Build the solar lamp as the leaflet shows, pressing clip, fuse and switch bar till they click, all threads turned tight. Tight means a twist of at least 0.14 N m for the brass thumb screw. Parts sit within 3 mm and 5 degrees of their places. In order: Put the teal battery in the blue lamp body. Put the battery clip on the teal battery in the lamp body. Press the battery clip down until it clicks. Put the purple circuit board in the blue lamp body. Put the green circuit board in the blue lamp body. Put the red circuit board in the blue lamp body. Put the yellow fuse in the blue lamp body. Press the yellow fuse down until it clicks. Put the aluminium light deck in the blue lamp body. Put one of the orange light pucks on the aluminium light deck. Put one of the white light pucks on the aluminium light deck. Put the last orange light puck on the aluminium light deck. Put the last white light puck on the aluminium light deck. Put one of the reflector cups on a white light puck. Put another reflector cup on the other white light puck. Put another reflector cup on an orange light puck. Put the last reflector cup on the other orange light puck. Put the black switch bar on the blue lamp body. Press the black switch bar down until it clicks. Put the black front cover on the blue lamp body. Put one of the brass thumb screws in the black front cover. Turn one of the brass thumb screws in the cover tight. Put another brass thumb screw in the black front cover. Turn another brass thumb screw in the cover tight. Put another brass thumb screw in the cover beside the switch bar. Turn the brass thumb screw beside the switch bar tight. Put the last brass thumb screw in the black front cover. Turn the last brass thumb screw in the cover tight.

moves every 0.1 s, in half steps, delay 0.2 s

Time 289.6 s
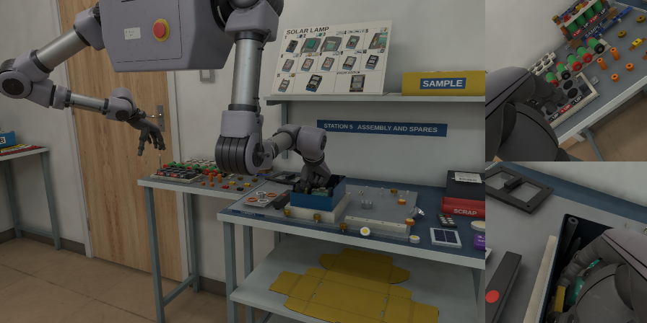C514 R551597536473595513564508576012t516528624i522565625m505545563r488543556l472540550e498544448 L413569592500600500450500414096t515512623i526395624m505394625r484394622l460398603e336500525

hold
hold
hold
hold
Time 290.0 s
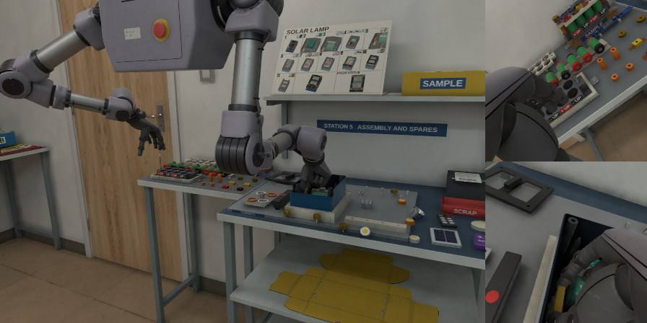C514 R551597536473595513564508576012t516528624i522565625m505545563r488543556l472540550e498544448 L413569592500600500450500414096t515512623i526395624m505394625r484394622l460398603e336500525

hold
R498500499
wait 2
R499500497
hold
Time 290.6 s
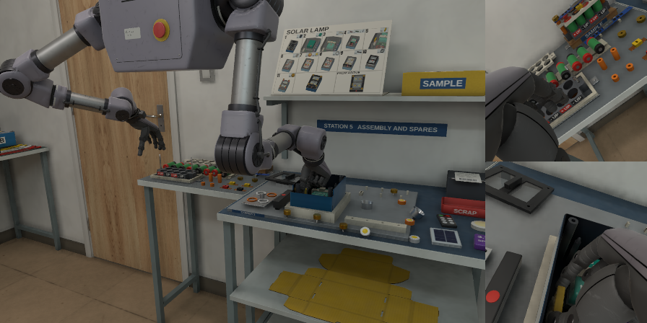C514 R551597536473595513564508576012t516528624i522565625m505545563r488543556l472540550e497544448 L413569592500600500450500414096t515512623i526395624m505394625r484394622l460398603e336500525

hold
hold
R500502500t504524492i498476490
R500504500t504532487i497469485
Rt505533486i498468484
